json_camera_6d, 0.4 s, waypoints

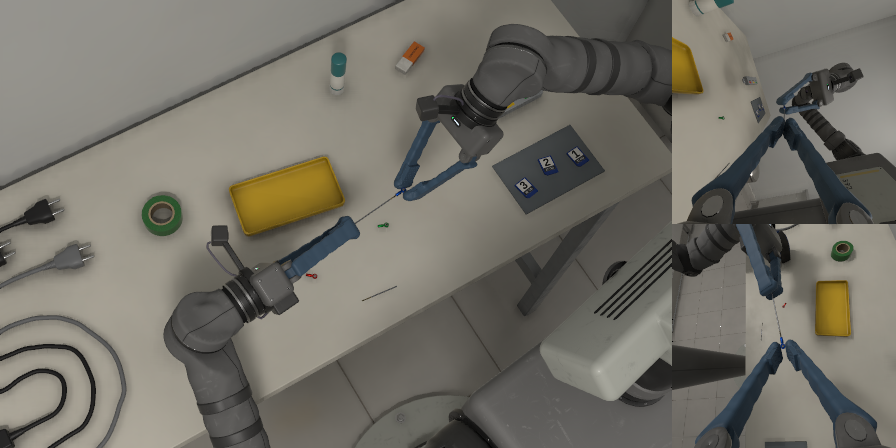R 107 -55 1370, -51 62 60, -55 -77 34, 6. L 15 8 1340, 80 -54 27, 29 -4 -96, 0. Camera 1388, 4 -39 -92
{"right": {"position": [0.107, -0.055, 1.370], "rotation": [-0.668, 0.153, -0.728, -0.546, -0.765, 0.340], "gripper": 0.006}, "left": {"position": [0.015, 0.008, 1.340], "rotation": [-0.523, -0.843, -0.126, 0.294, -0.039, -0.955], "gripper": 0.000}}

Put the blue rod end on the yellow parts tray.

{"right": {"position": [0.107, -0.054, 1.370], "rotation": [-0.667, 0.158, -0.728, -0.549, -0.765, 0.337], "gripper": 0.000}, "left": {"position": [0.015, 0.008, 1.341], "rotation": [-0.013, -0.462, -0.887, 0.600, 0.706, -0.376], "gripper": 0.000}}
